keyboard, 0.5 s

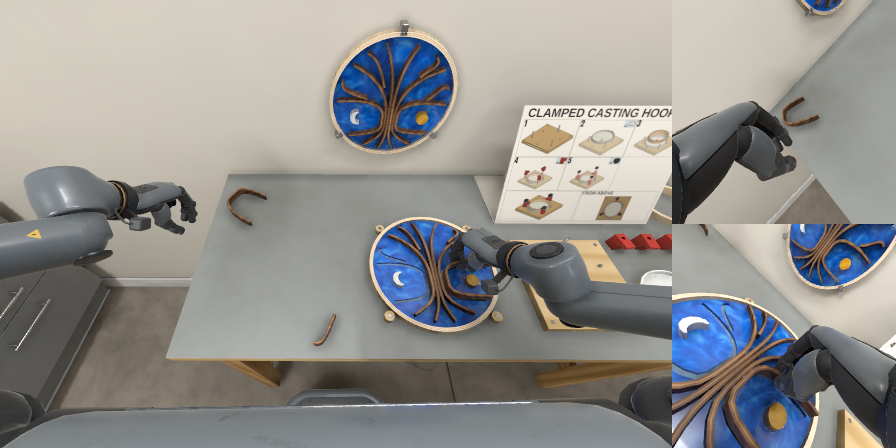R 289 563 305, -5 100 8, -24 -9 97, 0, tips 17 38 123, 24 55 124, 6 54 124, -13 42 57. L -334 475 353, 0 100 0, -25 0 -97, 15, tips 17 -31 124, 25 -62 125, 6 -62 124, -13 -41 67. Base. Camera 608, 0 81 59, 100 0 0

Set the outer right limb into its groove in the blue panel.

R> a1 f11 w1 x1
